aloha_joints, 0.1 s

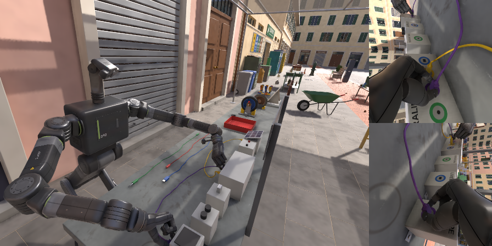R joints 74 43 -69 68 106 -47 -95, 668 -226 57, 65 2 -76, -3 100 1, 4, tips 17 33 124, 16 59 125, 7 45 62, -10 43 56, -22 42 51. L joints 68 45 -57 63 106 -53 -101, 668 280 57, 65 -4 -76, -1 100 -6, 3, tips 15 -35 124, 16 -61 126, 7 -45 63, -10 -43 56, -22 -42 51. Torso joints 269. Base. Camera 889 -558 653, -47 80 -38, 85 52 5
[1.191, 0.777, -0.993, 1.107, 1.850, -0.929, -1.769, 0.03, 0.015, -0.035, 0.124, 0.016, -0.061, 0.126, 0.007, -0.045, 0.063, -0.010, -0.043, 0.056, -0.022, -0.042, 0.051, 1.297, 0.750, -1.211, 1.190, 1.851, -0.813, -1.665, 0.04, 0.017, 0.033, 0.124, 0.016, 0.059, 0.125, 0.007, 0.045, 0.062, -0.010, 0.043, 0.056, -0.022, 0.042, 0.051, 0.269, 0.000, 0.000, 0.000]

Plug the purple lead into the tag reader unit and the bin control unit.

[1.192, 0.779, -0.994, 1.112, 1.847, -0.928, -1.762, 0.00, 0.015, -0.035, 0.124, 0.016, -0.061, 0.126, 0.007, -0.045, 0.063, -0.010, -0.044, 0.055, -0.021, -0.041, 0.051, 1.299, 0.751, -1.212, 1.195, 1.847, -0.811, -1.658, 0.00, 0.016, 0.032, 0.124, 0.016, 0.059, 0.125, 0.007, 0.045, 0.062, -0.011, 0.043, 0.056, -0.021, 0.042, 0.051, 0.269, 0.000, 0.000, 0.000]
